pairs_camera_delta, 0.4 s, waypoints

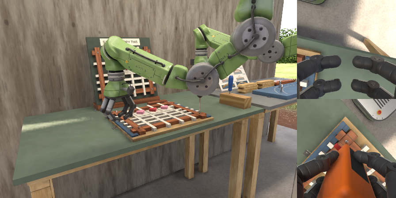R 270 -73 1012, 3 97 24, -24 24 -94, 19, tips 19 -17 145, 18 18 145, -18 18 145, -18 -18 145. L -109 78 723, 3 97 24, -74 18 -64, 14, tips 19 15 131, 18 -15 131, -18 -15 131, -18 15 130. Base. Camera 1210, -3 -97 -24

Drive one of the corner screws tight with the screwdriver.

R: position x=+2 y=+9 z=+1 rotation rx=-0.2 ry=+0.1 rz=-0.2 grip=-14 thumb thumb_x=-1 thumb_y=+20 thumb_z=-9 index index_x=+0 index_y=-33 index_z=-17 middle middle_x=+0 middle_y=-33 middle_z=-17 ring ring_x=+2 ring_y=+34 ring_z=-18 | L: position x=+0 y=+0 z=+0 rotation rx=-0.1 ry=+0.0 rz=+0.0 grip=+1 thumb thumb_x=+0 thumb_y=+0 thumb_z=+0 index index_x=+0 index_y=+0 index_z=+0 middle middle_x=+0 middle_y=+0 middle_z=+0 ring ring_x=+0 ring_y=+0 ring_z=+0 | base forward=+0 left=+0 turn_left=+0.0
